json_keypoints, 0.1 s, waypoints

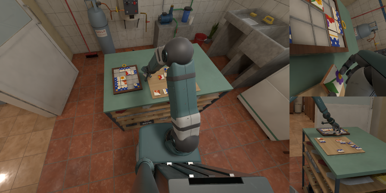R 642 138 41, 25 -29 -92, 76 66 0, 28, tips 17 18 108, 16 78 108, 7 44 63. Base. Camera 7 172 723, 50 -1 -87, -2 -100 0
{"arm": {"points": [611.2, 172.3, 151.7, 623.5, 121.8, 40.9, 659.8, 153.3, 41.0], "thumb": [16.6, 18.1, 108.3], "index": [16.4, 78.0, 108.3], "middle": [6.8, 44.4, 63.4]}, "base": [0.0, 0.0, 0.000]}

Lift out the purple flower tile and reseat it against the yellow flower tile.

{"arm": {"points": [611.1, 136.2, 137.8, 625.6, 89.9, 26.8, 652.6, 110.4, 26.9], "thumb": [17.6, 41.1, 98.3], "index": [19.8, 54.9, 99.1], "middle": [6.7, 44.4, 63.3]}}
